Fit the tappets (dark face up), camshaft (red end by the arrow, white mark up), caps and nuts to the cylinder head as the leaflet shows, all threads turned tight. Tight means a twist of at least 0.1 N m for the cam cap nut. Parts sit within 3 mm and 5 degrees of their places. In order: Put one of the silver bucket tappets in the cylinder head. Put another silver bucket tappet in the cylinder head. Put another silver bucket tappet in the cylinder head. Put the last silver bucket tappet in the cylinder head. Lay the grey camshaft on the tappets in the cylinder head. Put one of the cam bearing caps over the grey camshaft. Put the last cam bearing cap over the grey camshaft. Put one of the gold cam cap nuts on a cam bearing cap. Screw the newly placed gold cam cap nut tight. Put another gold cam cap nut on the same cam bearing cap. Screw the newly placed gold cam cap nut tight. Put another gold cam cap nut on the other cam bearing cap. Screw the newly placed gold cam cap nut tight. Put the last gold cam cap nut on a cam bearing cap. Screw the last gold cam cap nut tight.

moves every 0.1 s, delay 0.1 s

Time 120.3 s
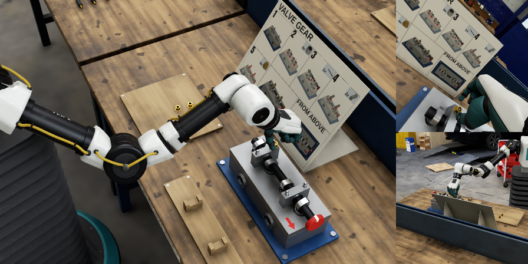C550 R553763468500600500588500548010t513528625i516563626m506543574r490541566l479539560e459741430

R507498471500497500500t502501500
R524499480t499500500
R525499498499498500500
R511498522500497500500
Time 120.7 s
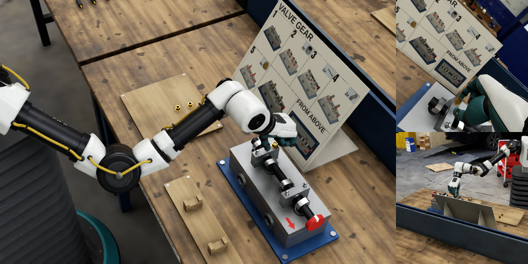C550 R556763460500600500586500551008t516531624i516564626m506543574r490541566l479539560e462736429

R488497528500497500500
R473497519500497499500t501500500
R472497498500497500500t509503500
R485497478500497500500t508505500
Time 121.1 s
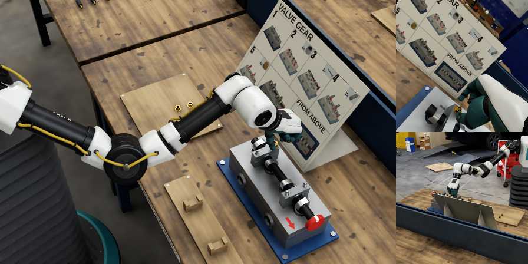C550 R554763467500600500584500554012t510526625i515563626m506543574r490541566l479539560e461739431

R508498472500498500500t502502500
R524500481500498500500t499500500
R524500500499498500500
R510498524500497500500
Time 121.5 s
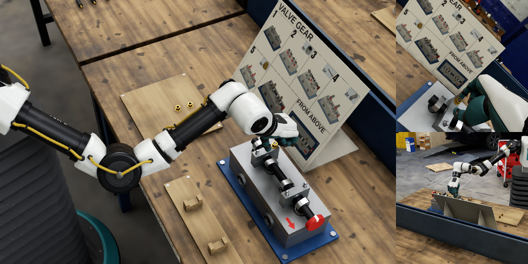C550 R556763460500600500582500557008t516531625i515564626m506543574r490541566l479539560e463735429

R487497529500497500500
R472496517500497499500
R472497496500497500500t508504500
R486497477500497500500t507506499
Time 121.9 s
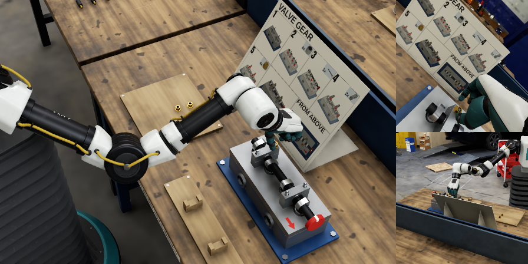C550 R552763467500600500579500561011t513528625i516563626m506543574r490541566l479539560e460739428

R510498473t502502500
R526499483500497500500t499500500
R525500502499498500500
R508499525500497500500
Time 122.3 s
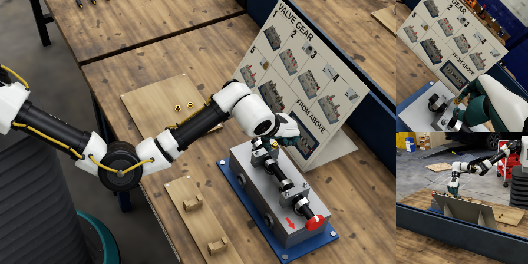C550 R557763460500600500577500564008t516531625i515564626m506543574r490541566l479539560e464733430

R485498528500497500500
R470496515500497499500
R471497494500497500500t508504500
R488497476500497500500t507505499
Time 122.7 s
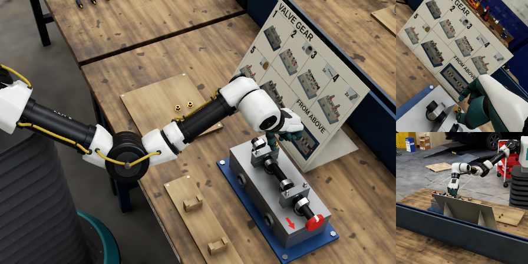C550 R552763467500600500574500567011t512528625i515563626m506543574r490541566l479539560e461738427

R513498473500498500500t502502500
R528499486500498500500
R524500504499498500500t499499500
R506499525500497500500
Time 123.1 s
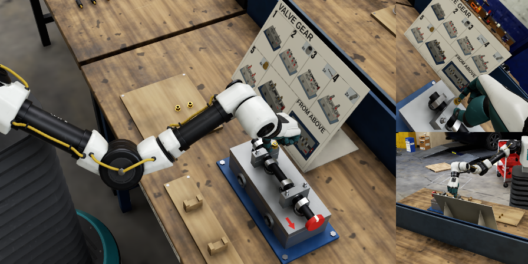C550 R557763461500600500572500569008t516531625i516564626m506543574r490541566l479539560e465732431

R483498525500497500500
R469496513500497499500
R472497493500497500500t507504500
R489497476500497500500t506505500
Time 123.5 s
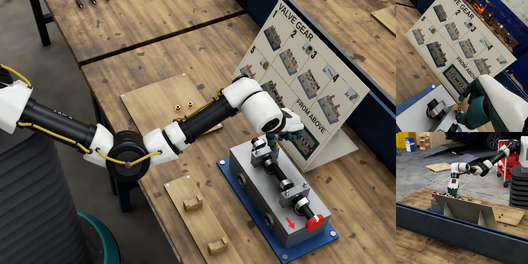C550 R552763467500600500569500572011t513528624i515563626m506543574r490541566l479539560e461737427

R514498475t501502500
R528499486501498500500
R521499496502499497500
R497499509506499494500i499497499
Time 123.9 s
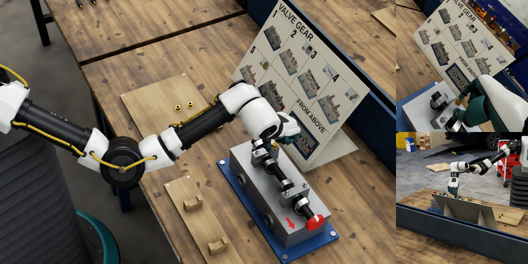C550 R557763461500600501567499575008t515531624i516564626m506543574r490541566l479539560e465731430

R485498511505500494500t500499500
R487496507
hold
hold
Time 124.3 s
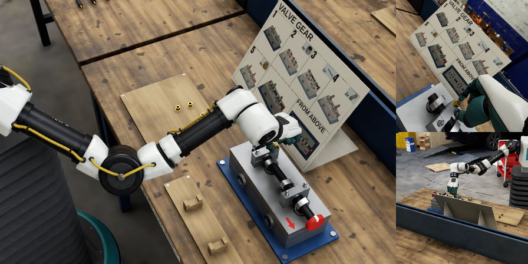C550 R554763463506600506566491574008t515530624i515563625m506543574r490541566l479539560e461735423

hold
hold
hold
R498497499
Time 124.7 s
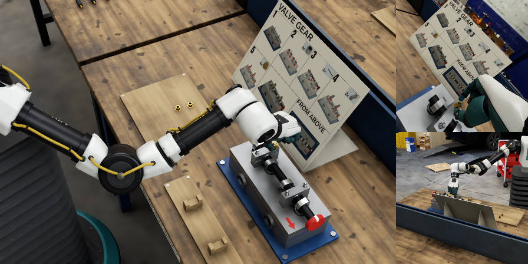C550 R554763464506600506566492574008t515530624i515563625m506543574r490541566l479539560e461735423

hold
R498498499
hold
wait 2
R498498500500496500500
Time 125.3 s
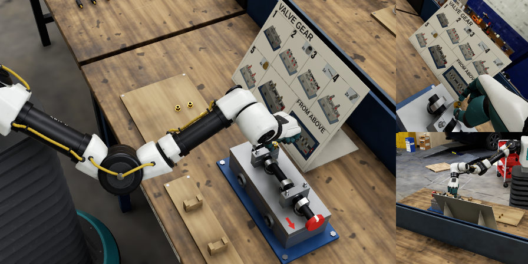C550 R554763464506600506566492574008t515530624i515563625m506543574r490541566l479539560e461735423

R498498500500492500500
R498498500500489500500
R498498501500490500500
R498498501500493500500
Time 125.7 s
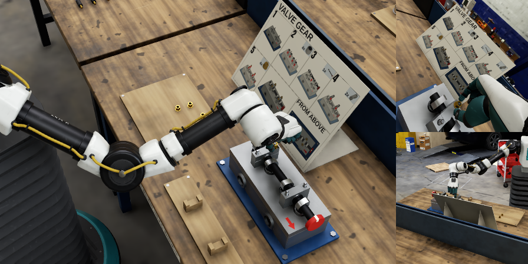C550 R554763464505600507557492582008t515530624i515563625m506543574r490541566l479539560e463733425

hold
R498498500
hold
Rt500505500i501495500
hold
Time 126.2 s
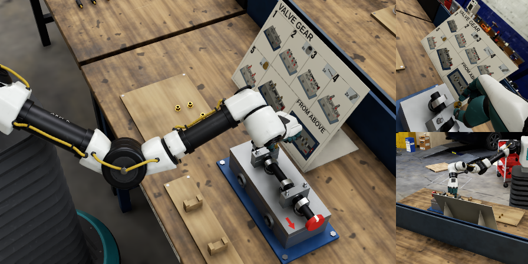C550 R554763464504600507555492583007t515531624i515562625m506543574r490541566l479539560e463732425

Rt500505500i501495500
Ri499500500
Rt500510496i501489496m500500499r500500499l500500499
Rt502521492i504479491m500500497r500500497l500500497
Rt503529487i506471486l501500497
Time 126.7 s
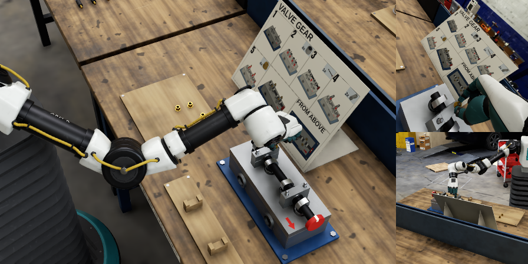C550 R554763464504600507555492583001t515535624i516559625m506543574r490541565l479539559e463732425

Rt503527488m500500497r500500497
R497497501501504499500m501500497r500500497l501501497
R498497500500512499500t503527488m501500497
R498497500500518500500m500500497r500500497
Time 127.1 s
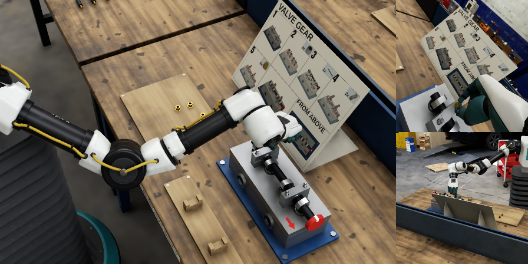C550 R554763464505600507558491581000t515536624i516558625m506544569r490540561l479539555e463733425

R498497500500521500500m500500497r500501497l500500498
R498497500500521500500
R499497500500521499500t506527488m500500497r500501497l500500498
R499497500500521499500
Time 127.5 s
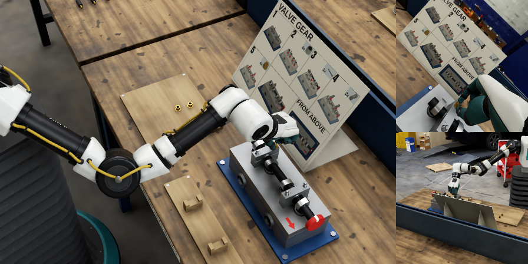C550 R554763464506600506577492563000t512536624i516557625m507544566r490541558l479540553e460737422

R499497499500521499500t509527488i505474487m500500497l500501499
R499497499500520500500t510528488m500501498r499501499l500501499
R499497499500519500500
R499497499500519500500
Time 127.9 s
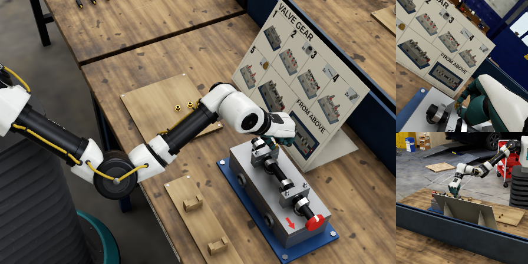C550 R554763464508600504592491537000t510536623i517556625m507545563r490542556l478541551e457742425

R498497499499519500500t513528487r500501499l500501499
R498497499499519500500
R498497499499518500500
R498497499500517500500
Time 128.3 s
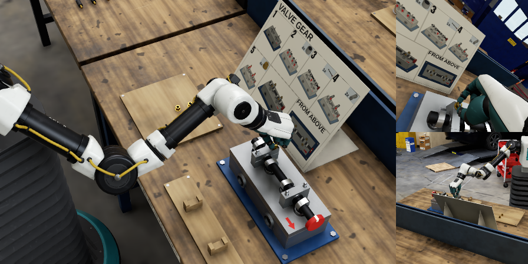C550 R554763464509600502599491514000t509536623i518556625m507545563r490543556l478542551e456745431

R498497499500516500500t515528488
R498497499499516500500
R498497499499515500500
R498497499499514500500t517528487i503475488
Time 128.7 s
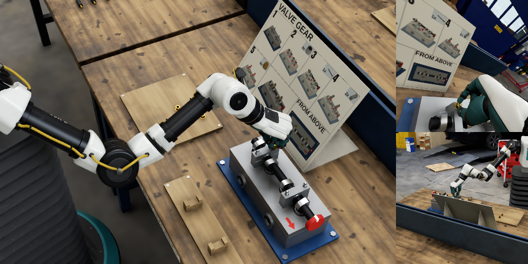C550 R554763464509600500599491494000t509537623i518556625m507545563r490543556l478542551e455747437

R498497499500513500500
R498497499500510500500
R498497499499506500500t519528487
hold
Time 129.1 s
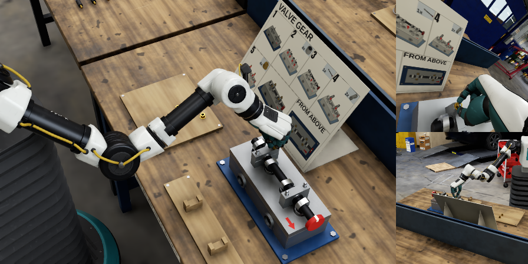C550 R554763464509600499598491481000t508537623i518556625m507545563r490543556l478542551e456747441

Rt520529486
hold
R498498500500500500500
hold
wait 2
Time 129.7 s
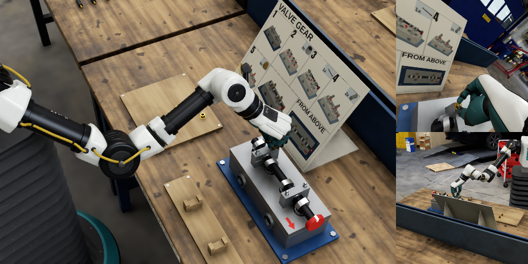C550 R554763464509600498598491480000t509536623i518556625m507545563r490543556l478542551e455747442

Rt517525489i502479489
Rt508511497i500491496
Rt500499500i500501500
Rt500497500i500503500
Rt501495500i500504500
Rt504493500i499507500m500499504r500499504l500499503
Rt505494501i498508500m500498507
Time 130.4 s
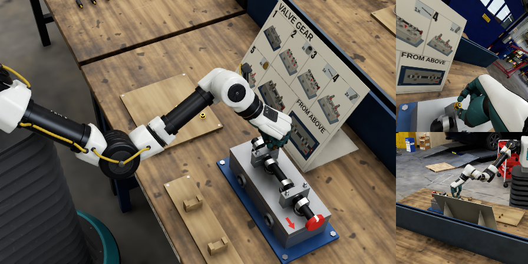C550 R554763464509600498598491480005t508532623i518560625m507545563r490543556l478542551e456747442

Rt505497501i498504500m500498507r500498507l501498506
Ri498501500m500500506l501499503
R498491500t502500500m500501505r500500504l501498503
R496483501500499500500t501498500i499501500m500500502r500500502l501499503
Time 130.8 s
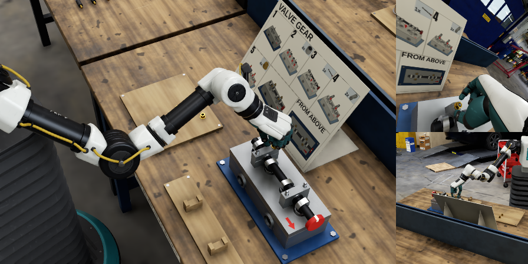C550 R554763464509600498598491480011t514528624i516566625m507543571r490541562l478540556e456747442

R490477506500494500500t501498500m500500502r500500502
R483479514500489501500l500500502
R476485521499484501500r500500502
R472492525499481501500
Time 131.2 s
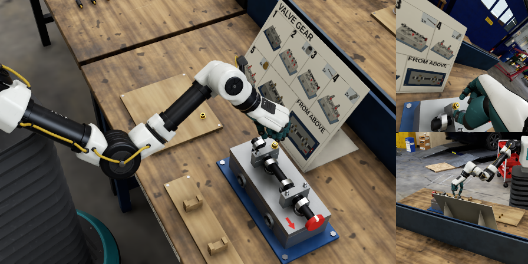C550 R550756467508600499599491489014t515526624i515567625m507543574r490541565l479539559e456747441

R469497527499479501500
R469498527500479501500
R469499527500479502500
R470501527500479502500r500499500
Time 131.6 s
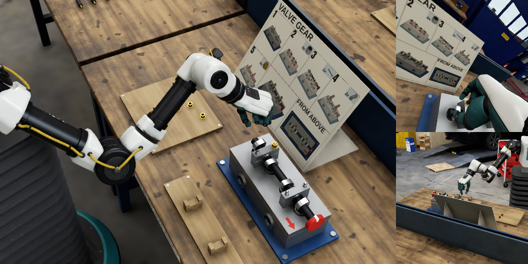C550 R541755476508600500599492513014t515526624i515567625m507543574r490541566l479539559e452750439

R470504527499479502500
R471505526499479501500
R471508526499479501500
R471510526500479501500
